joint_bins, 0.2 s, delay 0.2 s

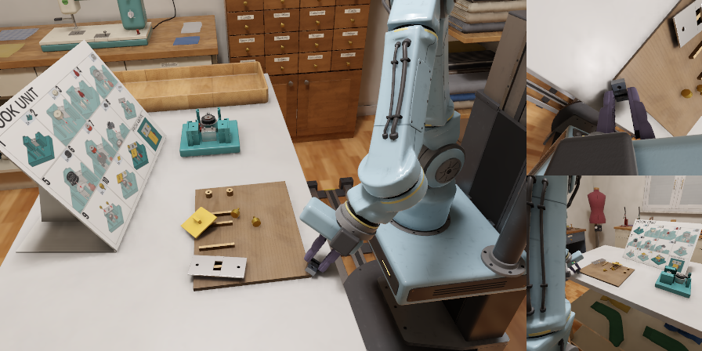R joints -13 16 44 127 -73 46 30, 390 281 23, 50 1 -87, 75 -50 43, 17. Torso joints 327. Camera 533 727 542, -8 -81 -59, -99 12 -3

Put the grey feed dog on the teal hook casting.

141 111 138 124 166 134 101 46 128
